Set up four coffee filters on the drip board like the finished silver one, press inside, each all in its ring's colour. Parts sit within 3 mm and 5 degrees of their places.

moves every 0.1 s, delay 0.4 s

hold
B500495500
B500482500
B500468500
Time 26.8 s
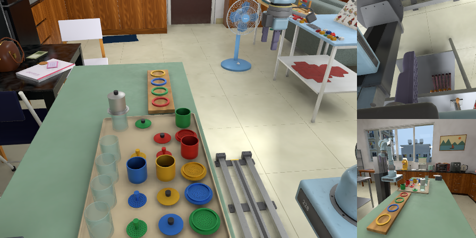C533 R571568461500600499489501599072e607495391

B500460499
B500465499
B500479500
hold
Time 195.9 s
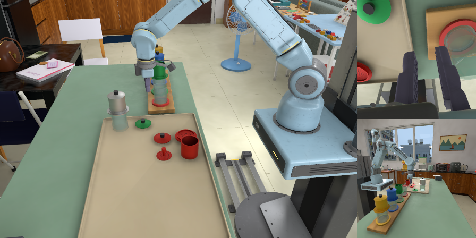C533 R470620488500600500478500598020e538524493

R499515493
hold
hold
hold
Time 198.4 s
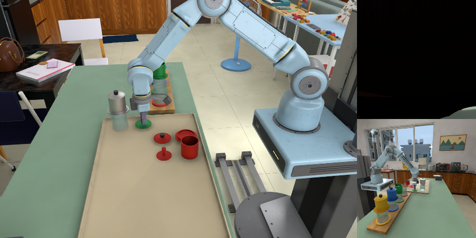C533 R467642470500600500472500596015e526536485

R507462536500503500500
R507467540500503499500
R508469543500503499500
R508472544500503500500
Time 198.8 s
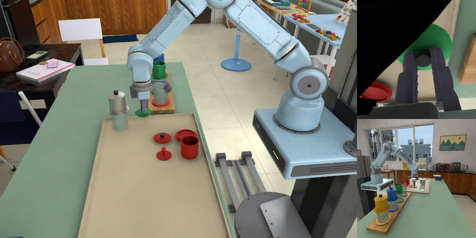C533 R468627476500600500474500597015e534527489

R508473546500504500500
R509476546500504500500
R508478547500504500500
R509480549500504500500
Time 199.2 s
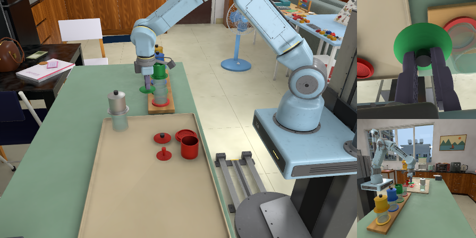C533 R470614491500600500478500598015e541522494

R509484549500504500500e510502521
R508493544500503500500
R507502536500503500500
R504510522
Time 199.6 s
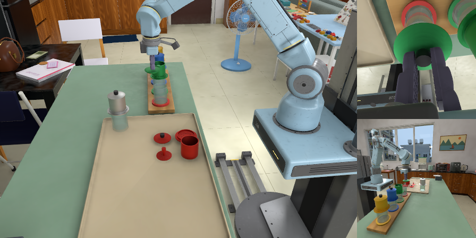C533 R474603512500600500484500599015e548519501

R502514511
R500510503
hold
hold
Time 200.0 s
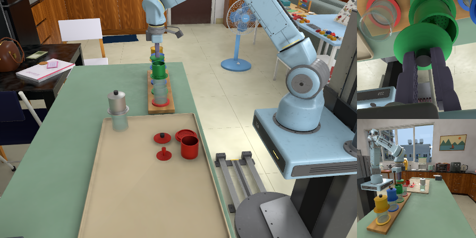C533 R477600531500600500489500599015e551520509

hold
hold
R500504500
R500507500
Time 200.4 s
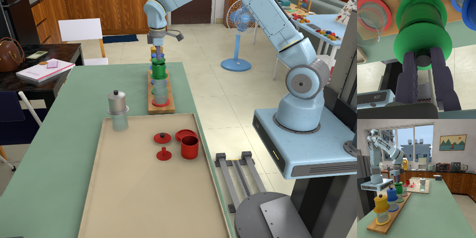C533 R477603533500600500490500599015e550522511

R500509500
R500509500
hold
hold
R500501500
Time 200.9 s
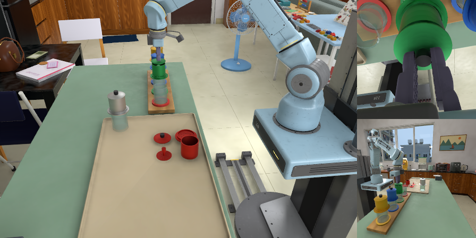C533 R477605533500600500490500599015e550522511

hold
R500501500500500500540
R500501500500500500540
R500501500500500500540
R500500500500500500540
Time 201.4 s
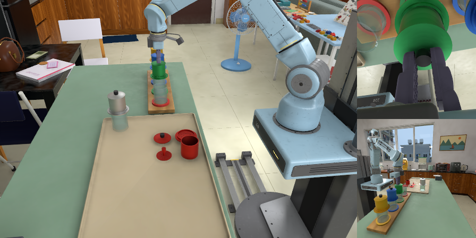C533 R477607533500600500490500599015e549523511

R500500500500500500535
hold
hold
hold
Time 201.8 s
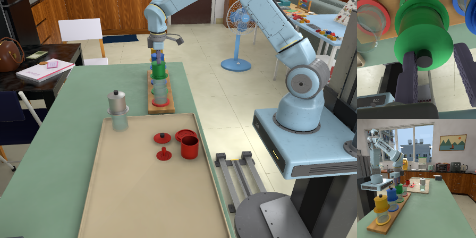C533 R477608533500600500490500599045e549523511

R500498500
R500489498
R501480495
R504477486
R507480476
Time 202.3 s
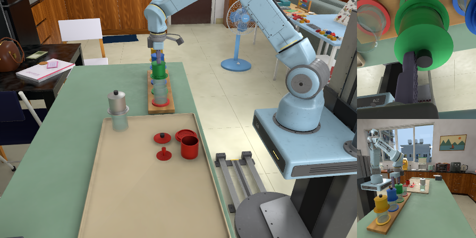C533 R477608533500600500490500599072e549523511

R511490463
R515502453
R516511450
R515516450
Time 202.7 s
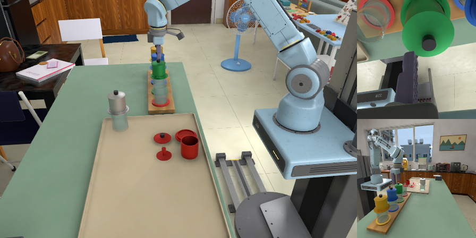C533 R479599529500600500490500599072e553518507

R515519450
R515520452e502494485
R516522452
R515522453
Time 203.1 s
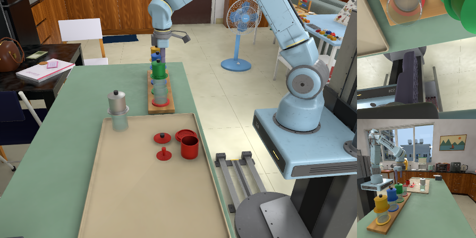C533 R485601509500600500490500599072e557511497

R514523452
R515524452
R515524453
R515525453
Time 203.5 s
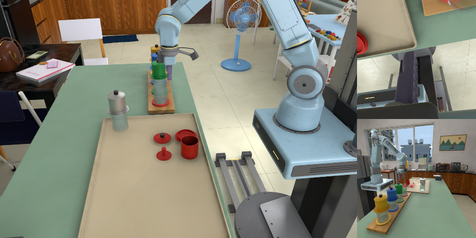C533 R492609491500600500490500599072e557509491

R514526454
R514527455
R512527458
R511527464
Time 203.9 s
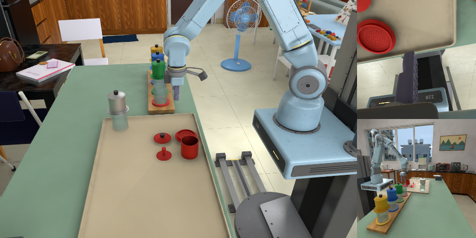C533 R498619470500600501490499599072e554509482

R508523476
R504518487
R501510495
hold
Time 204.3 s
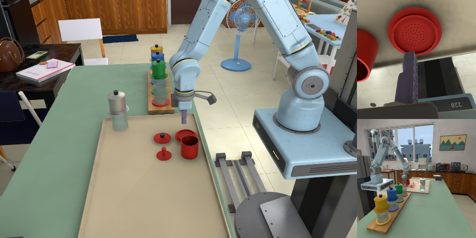C533 R505633448500600501490499599072e545514467

hold
hold
hold
R500507500
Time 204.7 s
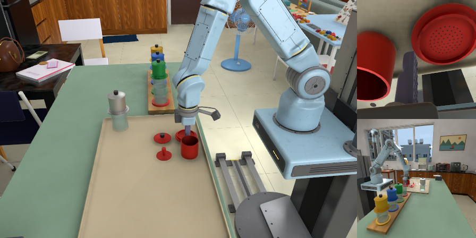C533 R507639443500600501490499599072e542517463

R500514500499501499500
R500512500
R500505501
hold
hold
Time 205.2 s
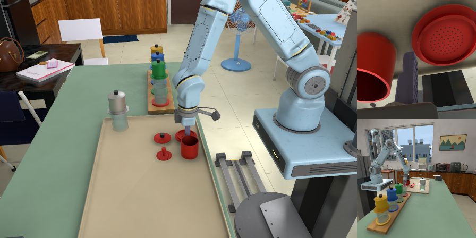C533 R507641443500600501490499599072e540519463

R500500500500500500490
R500500500500500500490
R500500500500500500460
R500500500500500500490
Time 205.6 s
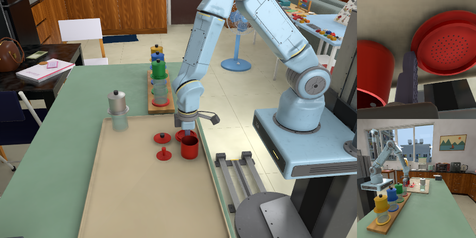C533 R507643443501600500491500600072e539520463

R500500500500500500490
R500500500500500500490
R500499500
R500490500
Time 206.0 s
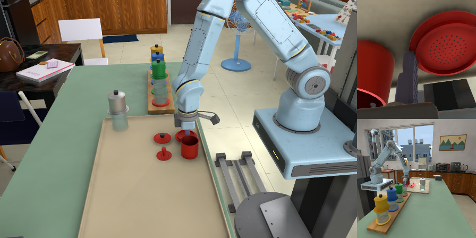C533 R507643443501600500491500600065e539520463

R499479503
R495468512
R490462523
R486464534
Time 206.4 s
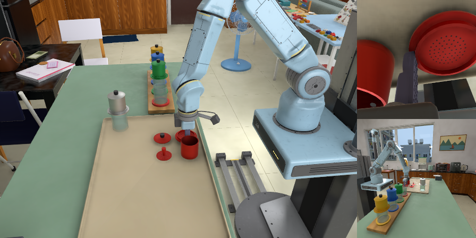C533 R507643443501600500491500600064e539520463

R483471541500500500500
R480479545e509497529
R479483548e505501529
R479486549e502503526
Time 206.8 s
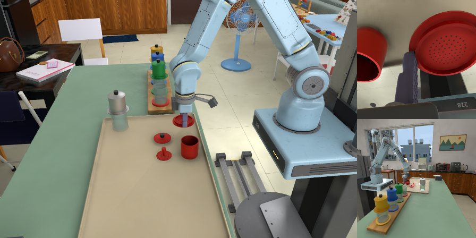C533 R504628450501600500491500600064e547513470

R479488549
R479491549
R479493550
R481497546
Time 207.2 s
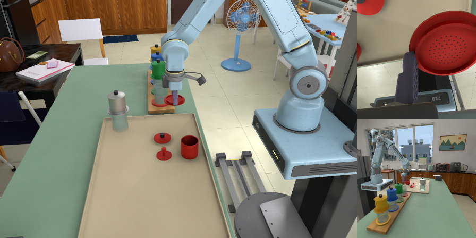C533 R495619470501600500491500600064e552511482

R482501541
R487507529
R494511515
R498508506501499501500
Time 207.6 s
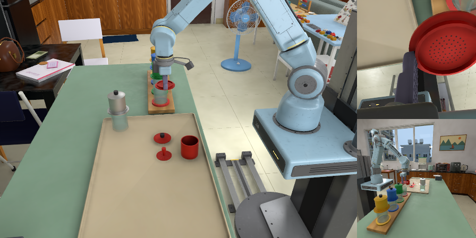C533 R486616492501600500491501600064e550514492

R499503502
hold
hold
R500503499
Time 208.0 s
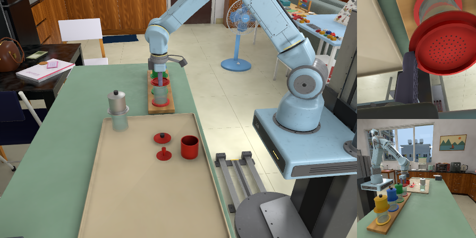C533 R481619502501600500490500600064e547519499

R501506500499500499500
R500509500
R500509500
R500506499
hold
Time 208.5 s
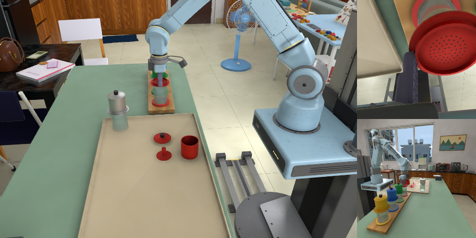C533 R481619502500600500490500599064e546519499

hold
R500501500500500500510
hold
hold
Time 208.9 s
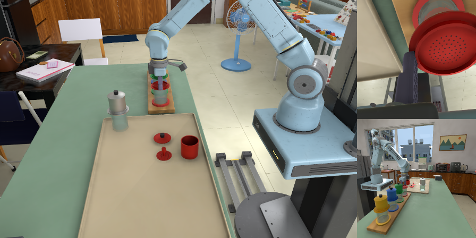C533 R481623502501600499490501599064e545521500

hold
R500499500
R501492498
R502483494
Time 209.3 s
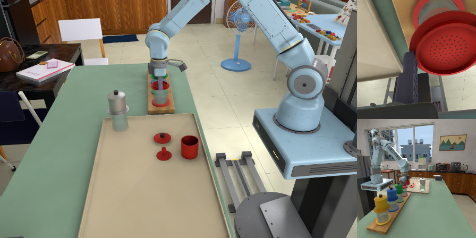C533 R481623502501600499490501599072e545521500

R506480483
R509482470
R513488460
R516494455e510487480
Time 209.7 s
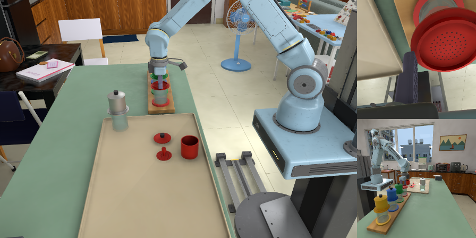C533 R481621502501600499490501599072e545520500

R517500452e507490480
R516503452e504492478
R516505451e503493477
R516506453e502495478
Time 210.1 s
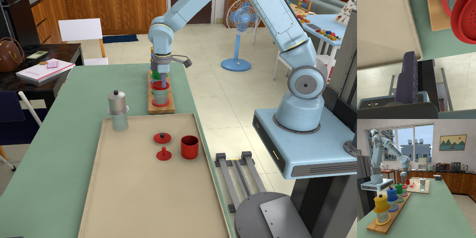C533 R486614488501600499490501599072e550514492

R516507452500500500500e500496477
R516507452e499498477
R516508452e498499476
R516509452500500500500e497501475
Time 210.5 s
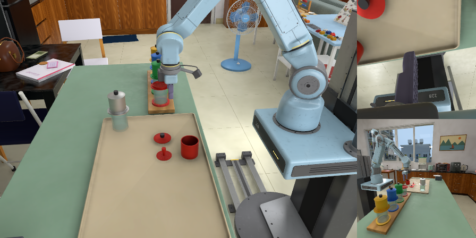C533 R494615467501600500490500599072e553510483

R516511453e496503474
R516513454e495504474
R515514457e493506475
R512515464
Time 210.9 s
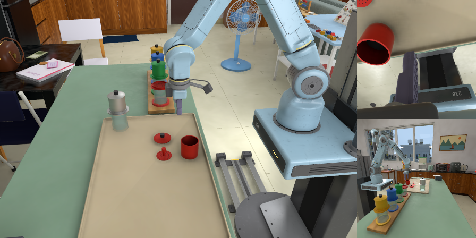C533 R501619446501600500490500600072e552509472

R508515477500500500500
R504514488
R502509495
hold
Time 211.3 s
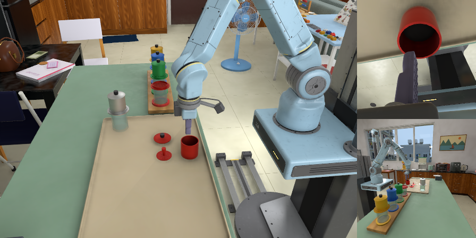C533 R508625427501600500490500600072e550511461

hold
hold
hold
R500508500
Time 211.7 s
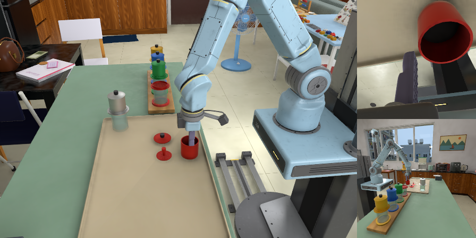C533 R510629422501600501490499600072e547514455

R500517501
R499520500
R500517500
R500509500
R500503500
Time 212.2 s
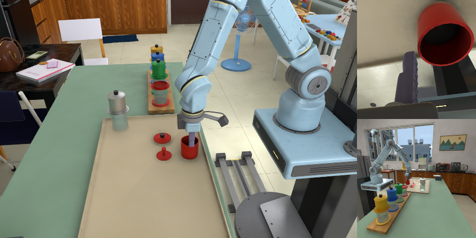C533 R510633422501600501490499600072e545516454

hold
hold
R500500500500500500460
R500500500500500500460
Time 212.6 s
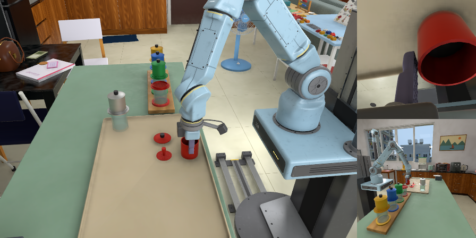C533 R509638422500600501490499600072e542518453

R500500500500500500460
R500500500500500500460
R500500500500500500490
R500500500500500500490
R499495501500500500490
R499487504
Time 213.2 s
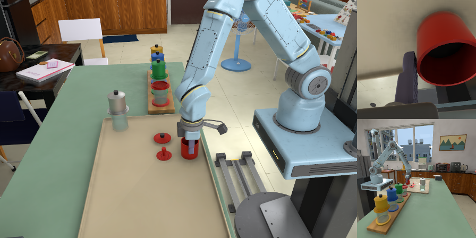C533 R509638422500600501490499600058e542518452

R496479514
R491476527
R486475538
R485477543
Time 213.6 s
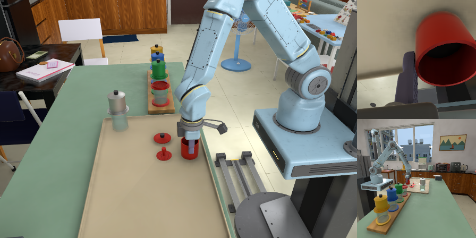C533 R509637422500600501490499600057e543518453

R485478546
R485480547
R484481547
R484481547
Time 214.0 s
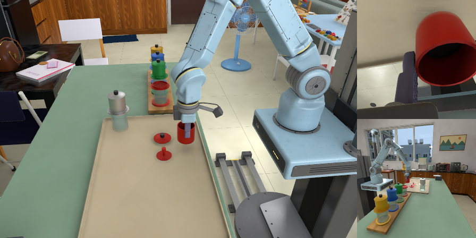C533 R505626435500600500490500599057e549511466

R484482548e507498526
R484483548
R484484548
R483485549
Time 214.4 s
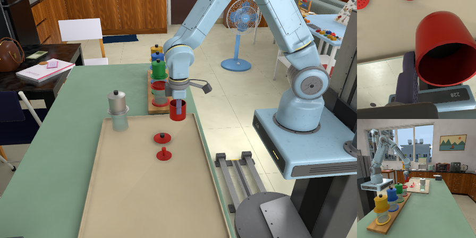C533 R499618453500600500490500599057e553509474

R484487549
R484489549
R484494546
R486502541
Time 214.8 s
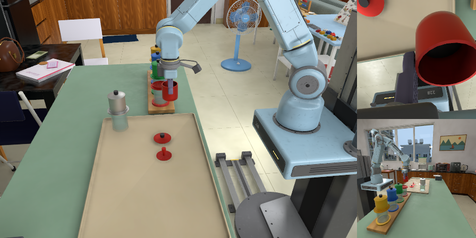C533 R491610473500600500490500599057e555509485

R489509531
R494514517
R497512506
R500506501
